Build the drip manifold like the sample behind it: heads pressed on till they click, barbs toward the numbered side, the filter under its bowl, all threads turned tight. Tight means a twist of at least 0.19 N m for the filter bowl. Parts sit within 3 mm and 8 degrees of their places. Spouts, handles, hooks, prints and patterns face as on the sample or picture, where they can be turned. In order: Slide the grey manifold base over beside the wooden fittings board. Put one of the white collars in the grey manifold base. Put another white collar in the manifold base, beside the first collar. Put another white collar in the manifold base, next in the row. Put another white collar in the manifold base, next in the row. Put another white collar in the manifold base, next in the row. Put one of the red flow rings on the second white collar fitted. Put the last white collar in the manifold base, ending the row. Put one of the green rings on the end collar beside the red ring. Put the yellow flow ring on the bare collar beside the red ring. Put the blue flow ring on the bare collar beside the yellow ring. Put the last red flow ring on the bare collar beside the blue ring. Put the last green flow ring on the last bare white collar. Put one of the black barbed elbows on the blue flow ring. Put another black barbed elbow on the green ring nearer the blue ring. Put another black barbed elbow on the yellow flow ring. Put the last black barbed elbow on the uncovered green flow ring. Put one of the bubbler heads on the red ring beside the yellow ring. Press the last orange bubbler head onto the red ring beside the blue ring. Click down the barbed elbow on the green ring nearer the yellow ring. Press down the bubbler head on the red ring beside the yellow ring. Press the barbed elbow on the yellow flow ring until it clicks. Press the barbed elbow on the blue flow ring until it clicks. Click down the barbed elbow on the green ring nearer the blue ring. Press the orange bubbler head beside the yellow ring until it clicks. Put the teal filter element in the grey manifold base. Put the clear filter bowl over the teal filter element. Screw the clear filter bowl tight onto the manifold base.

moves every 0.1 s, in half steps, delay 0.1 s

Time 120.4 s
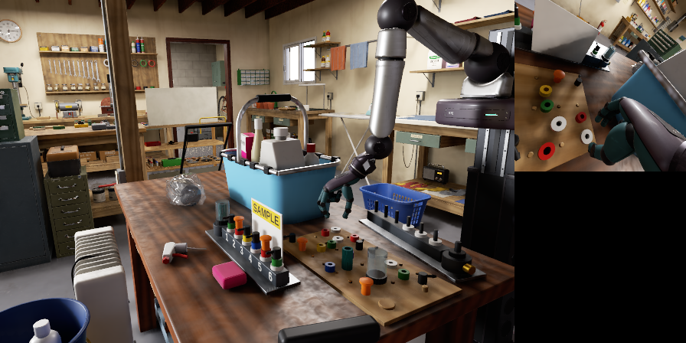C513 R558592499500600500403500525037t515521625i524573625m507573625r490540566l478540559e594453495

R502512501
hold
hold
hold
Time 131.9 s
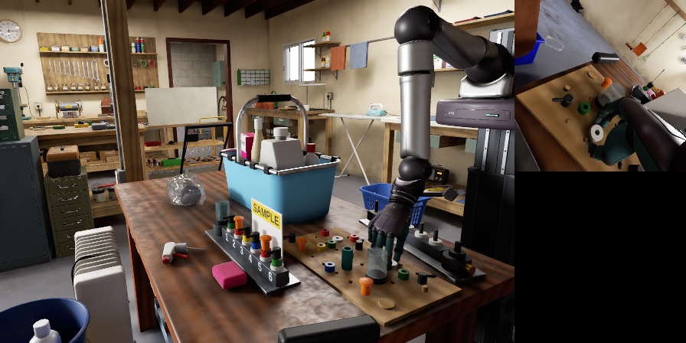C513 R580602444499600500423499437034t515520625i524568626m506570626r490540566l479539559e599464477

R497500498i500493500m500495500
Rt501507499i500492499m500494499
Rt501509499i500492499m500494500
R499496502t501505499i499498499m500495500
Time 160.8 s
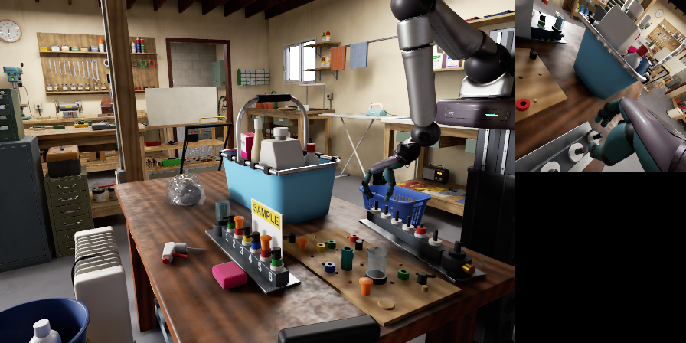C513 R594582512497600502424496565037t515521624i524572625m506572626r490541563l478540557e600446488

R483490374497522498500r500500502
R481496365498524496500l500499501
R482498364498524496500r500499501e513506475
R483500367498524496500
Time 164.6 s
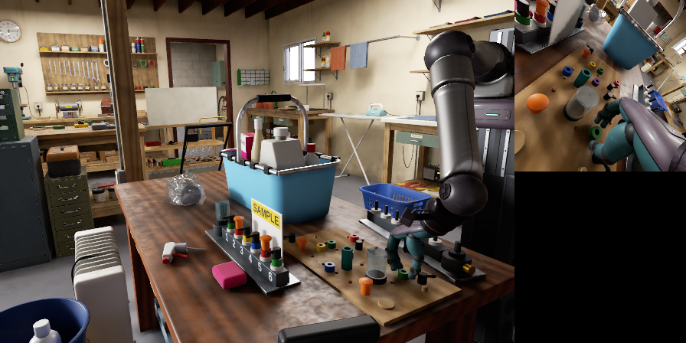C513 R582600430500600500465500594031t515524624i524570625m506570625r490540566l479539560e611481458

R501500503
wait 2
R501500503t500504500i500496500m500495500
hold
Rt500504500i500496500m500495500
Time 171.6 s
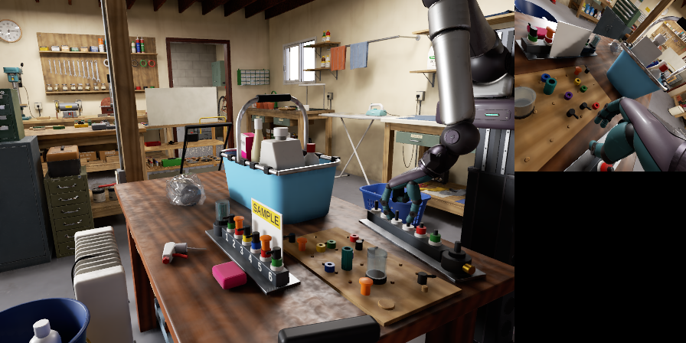C513 R587579460501600501426500567031t515524624i524570625m507570626r490540566l478539559e612444470

R366498524499524502500
R366498524499522502500
R371498525499522502500
R379498524499522502500
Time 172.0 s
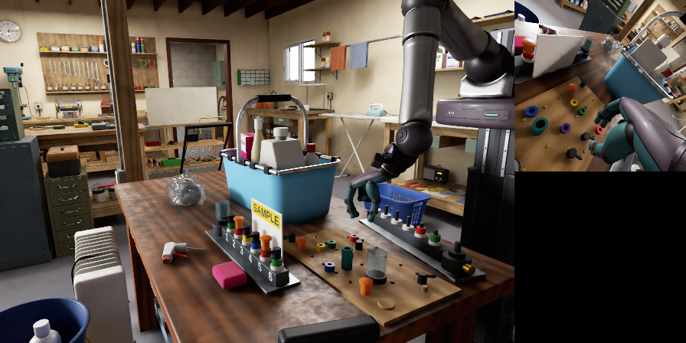C513 R564579463500600500436500577031t515524624i524570625m507570626r490540566l478539560e604448479

R392500520500520500500
R411508516500516500500
R430518513499512502500
R454534510499508502500
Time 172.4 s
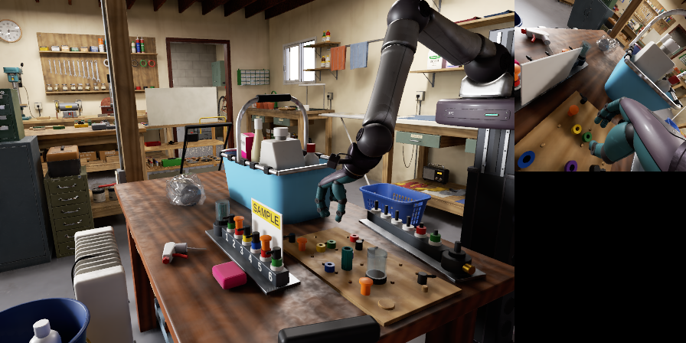C513 R548580466501600500445500583031t515524624i524570625m507570626r490540566l478539560e597456485

R474548506e488558489
R488556504
R496556502
R499548502
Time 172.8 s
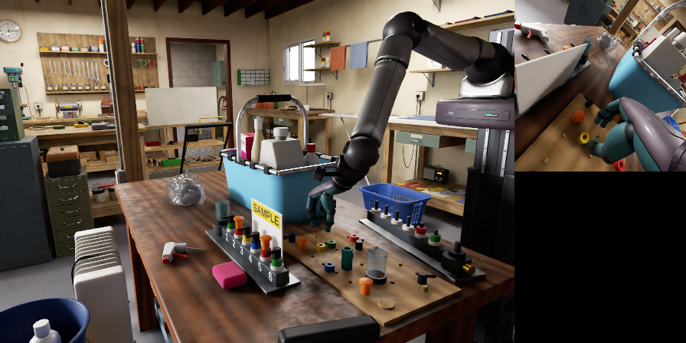C513 R541588467500600500448500585031t515524624i524570625m507570626r490540566l478539560e595465484

R501538503
R502524501
R502512501
R502504501
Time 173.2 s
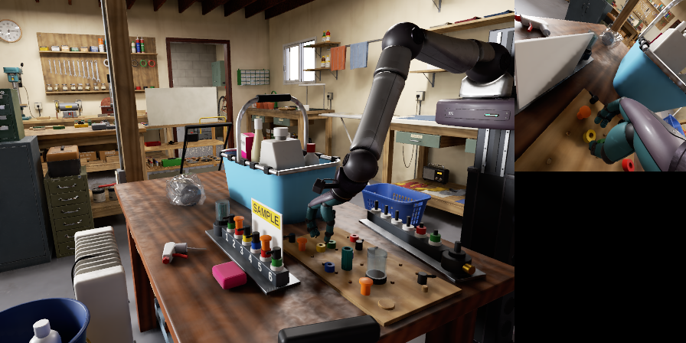C513 R541595467500600500448500585031t515524624i524570625m507570626r490540566l478539560e594471483

hold
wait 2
R502504501
R502512501
R501520498
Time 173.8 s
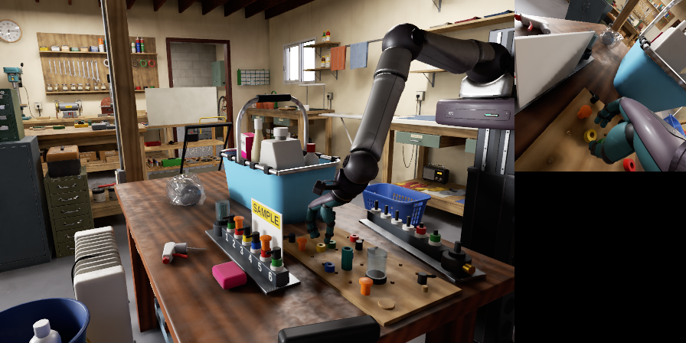C513 R541595467500600500448500585031t515524624i524570625m507570626r490540566l478539560e594472483

R503526499
R502524501
R502518501
R501512503
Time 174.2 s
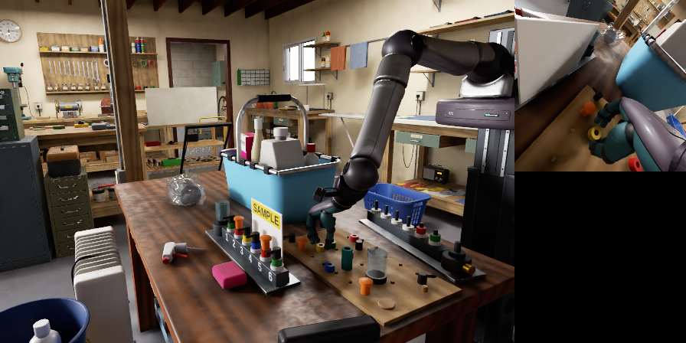C513 R541599467500600500448500585031t515524624i524570625m507570626r490540566l478539560e594476482

hold
hold
hold
Rt500505500i500495500m500494500
R501500503
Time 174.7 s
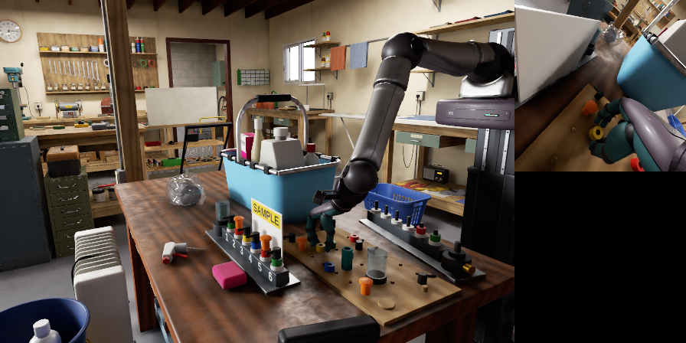C513 R541601467500600500448500585031t515524624i524569625m507570626r490540566l478539560e594477482

Rt500505500i500495500m500494500
Rt500505500i500495500m500494500
Ri500495500m500494500
Rt500499500i500494500m500499500
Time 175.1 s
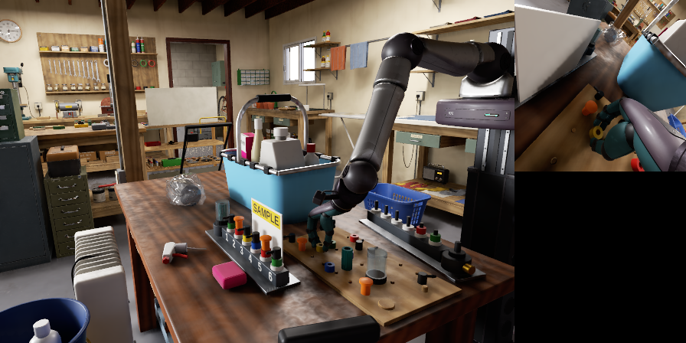C513 R541601467500600500448500585019t515529625i524563626m507563626r490540566l478539560e594478482

R502496501t500504498i499498499m500497498
R502488501t501510498i499498499m499496498r500500498l500500498
R503470502t501512497r500500497l501500497
R508448503i500497499r500500497
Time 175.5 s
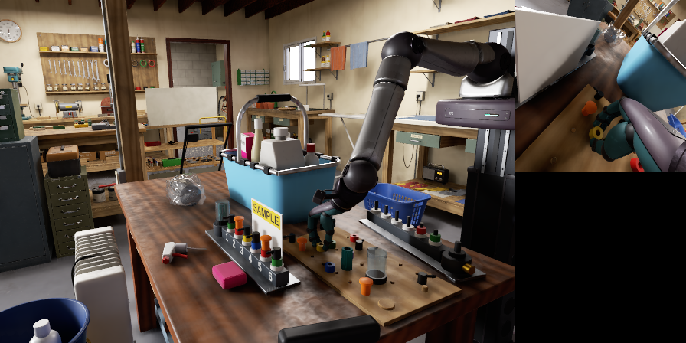C513 R541600467500600500448500585017t515530625i524562626m506562626r490540565l478539559e594477482

R524426507500496500500t500509498m500495498r500500497l501501497
R542410510500490500500t500508498r500500497e519396504
R569406516500484500500i499496499r500500497l500500498
R591412519500480500500t500509498r500500497l500500498
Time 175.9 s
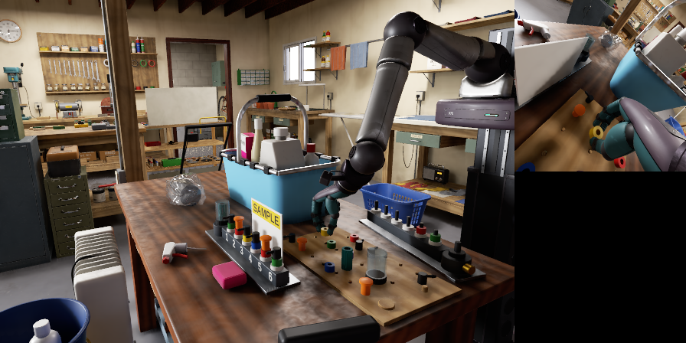C513 R545588468500600500445500583017t516530624i524562626m506562626r490540561l479540555e595465484

R611426526501476498500t500510497i499495498l500500498
R622438528501474498500t500511497m500494497r500501498l500501498
R630456529501472498500t500512496i499494498m500493497r500501498l500501498
R635472530500470500500t500512497i499495499
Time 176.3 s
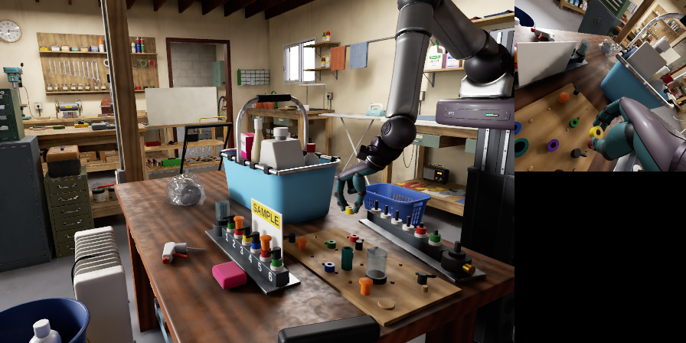C513 R564575472500600500434500575016t515530624i524562625m506562625r490541558l479541553e603445483

R637486531500470500500m500494498r499501499l500501499
R635492530501470498500
R626496529501472498500
R614498525501474498500r500502499
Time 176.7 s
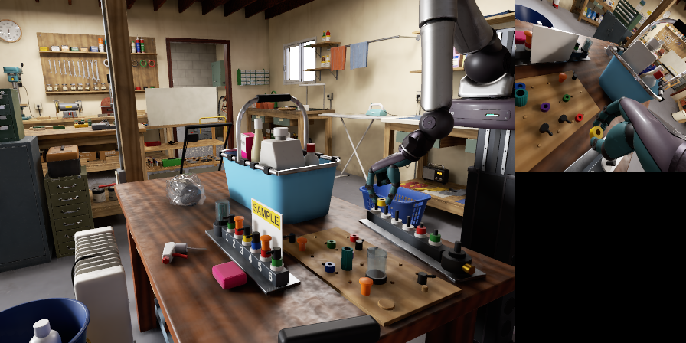C513 R587573476500600500421500562016t515531624i524562626m507562626r490541557l478542551e612435479

R596500523498480499500
R575500518498484499500
R551500514498488499500
R532502510
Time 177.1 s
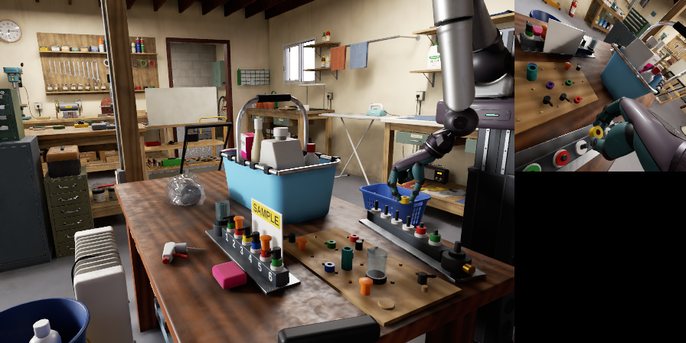C513 R602572480500600500414500552016t515531624i524562626m507562626r490543556l478542551e616434475

R517506507
R509514504
R503520502
R502522501
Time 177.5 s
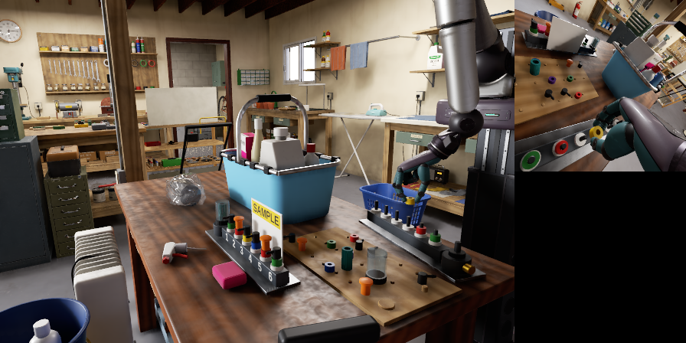C513 R606574480500600500413500550016t515531624i524562626m507562626r490543556l478542551e616436473

R501516503
R501510503
R501504503
hold
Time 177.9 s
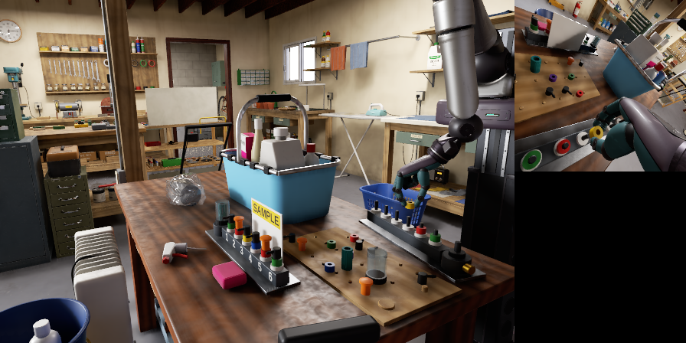C513 R606577480500600500413500550016t515531624i524562626m507562626r490543556l478542551e615439471

hold
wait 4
R501508503
R499518504
R499526504
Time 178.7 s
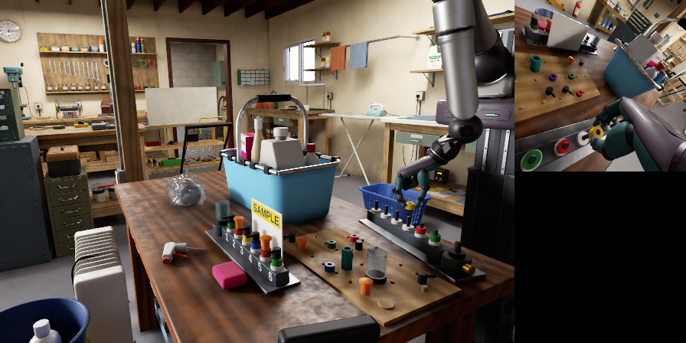C513 R606578480500600500413500550016t515531624i524562626m507562626r490543556l478542551e614440471

R499530504
R501528503t502511497i499494498
R501522503
R501520503
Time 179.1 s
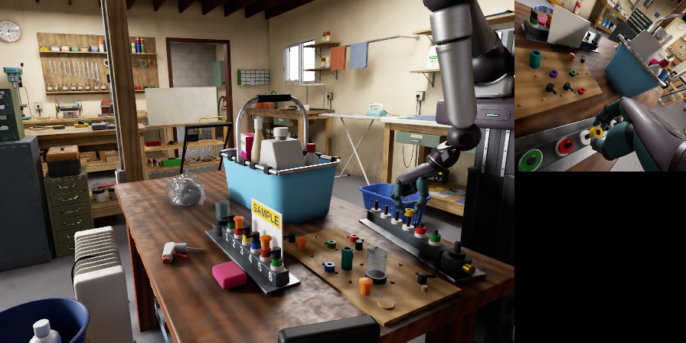C513 R605583481500600500413500550016t516530624i524561625m507562626r490543556l478542551e612445469

R501522503t500510497i499495498
R501528503t500508498i499496499m500495498
R501532503
R501530503
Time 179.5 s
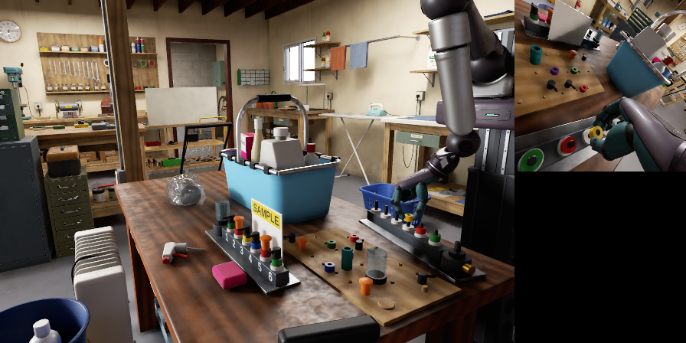C513 R605587481500600500413500550017t516530625i524562625m507562626r490543556l478542551e611449468

R501522503
R502514501
R502506501
hold
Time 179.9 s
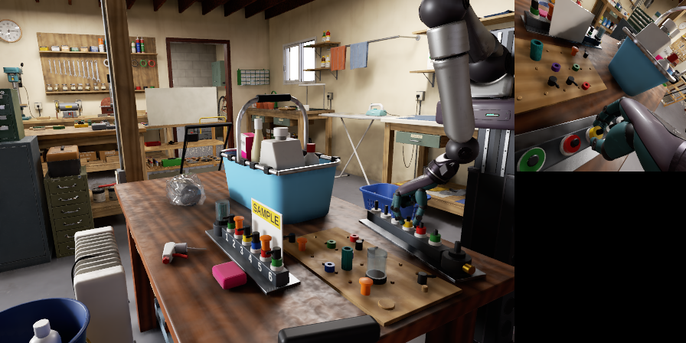C513 R605591481500600500413500550017t516530625i524561625m507562626r490543556l478542551e610454467

Rt500510497
Rt500511497i499495498m499495498
Rt500512497m499494498
R501500503t500506498i499497499m500497499
R501498503t501500500i500500501m501500500
Rt500498500i500502500m501502500
Rt500496500i500504500m500504500
R501496503t500493500i500508500m500508500r500499502l500499501
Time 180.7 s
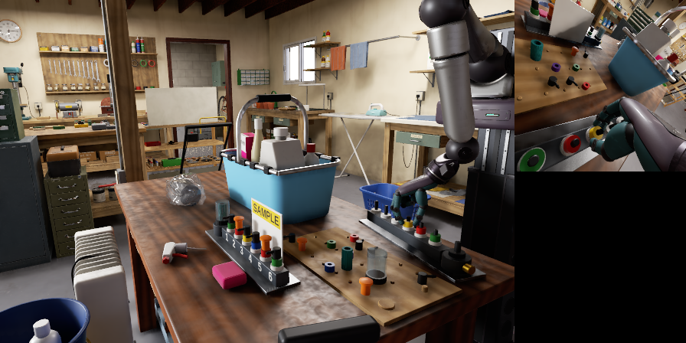C513 R605591481500600500413500550020t516528625i524563625m507563626r490543556l478542551e610454467

R501490503t500495500i500507500r500497503l500500503
R496476499t500498500i500504500r500499505l500499504
R487460494500498500500m499501500r500499503
R469450481500496500500r500500502l501497504
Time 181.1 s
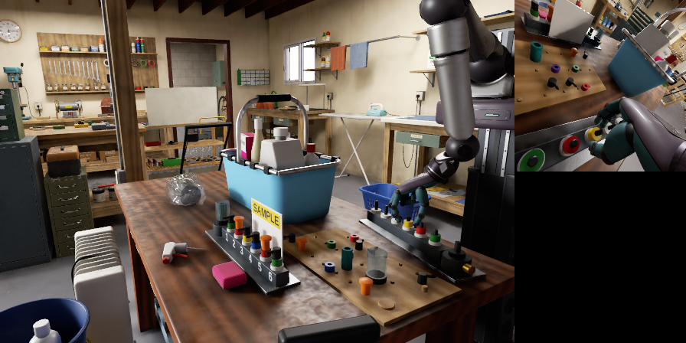C513 R605588480500600500413500550033t515523624i524570625m507571626r490541560l478541555e610453467

R447448468500494500500r500500502l501498503
R423456454500494500500r500500502l501499503
R404470441500492500500r500500502
R391484432500490500500r500500502
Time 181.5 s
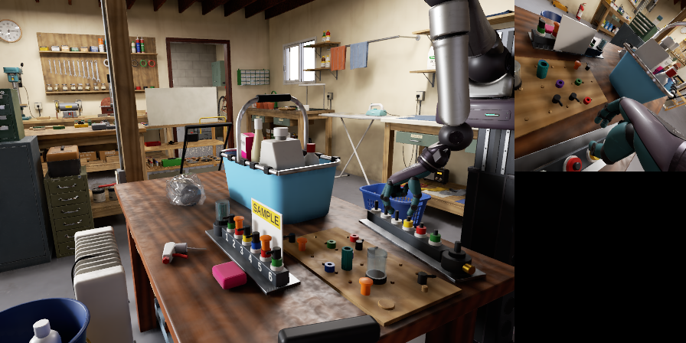C513 R595580474500600500412500547032t515523624i524570625m506571626r490541563l479539558e613443471

R386492429500490500500r500500502l500500501
R382496428499490502500r500500502
R382496428499490502500
R384498429499490502500
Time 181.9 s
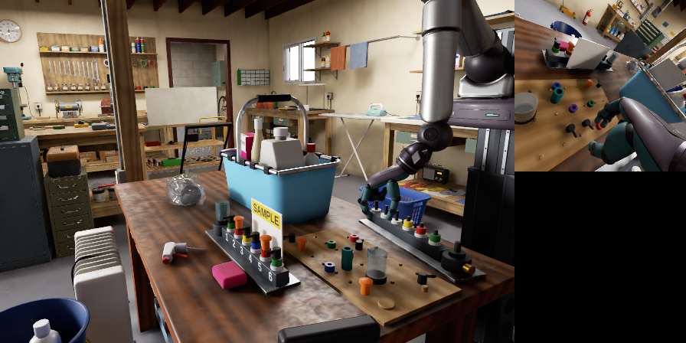C513 R576579462500600500409500542032t515523624i524570625m506571626r490541565l478539559e612442473

R384498429500488500500
R388498433500490500500
R396498436500490500500
R409502445499492502500
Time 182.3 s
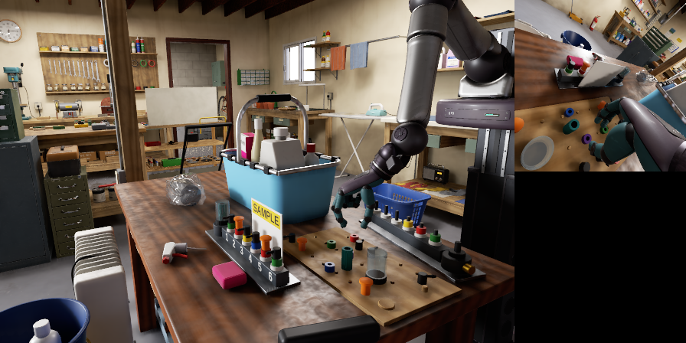C513 R556579449501600500407501536032t515523624i524570625m506571626r490541565l478539560e607448474

R426510456499492502500
R446522470
R465538481
R482552488
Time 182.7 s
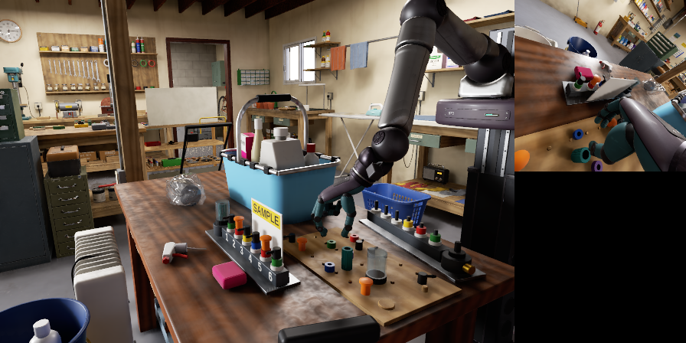C513 R543582442500600501406500533032t515523624i524570625m506571626r490541565l478539560e602456476

R492558494
R498554499
R501546503
R502532504
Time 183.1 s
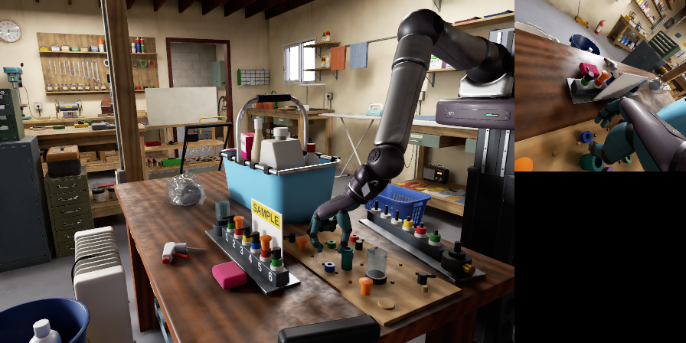C513 R542591440500600500405500533032t515523624i524570625m506571626r490541566l478539560e600466474

R501518503
R501508503
hold
hold
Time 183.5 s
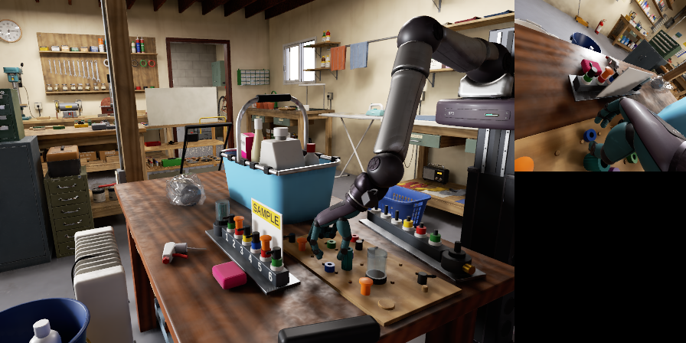C513 R542595440500600500405500533032t515523624i524570625m506571626r490541566l478539560e600470473

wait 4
R502504501
R503512499
R503520499
R502524501
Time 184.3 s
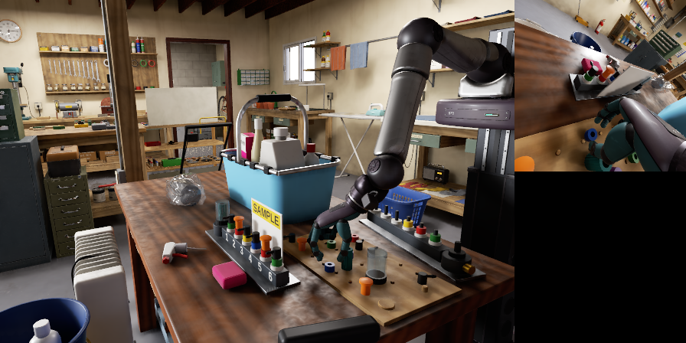C513 R542596440500600500405500533032t515523624i524570625m506571626r490541566l478539560e600471473

R502522501
R503520502
hold
R501504503
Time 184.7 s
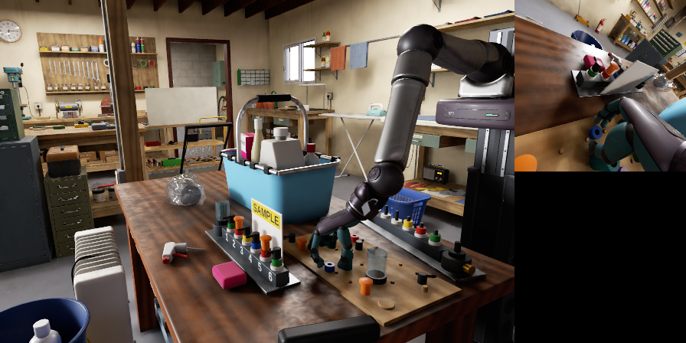C513 R542600440500600500405500533032t515523624i524570625m506571626r490541565l478539560e600475472

hold
hold
R501500503t500505500i500495500m500494500
R499502502
Rt499505500i500494500m500494500
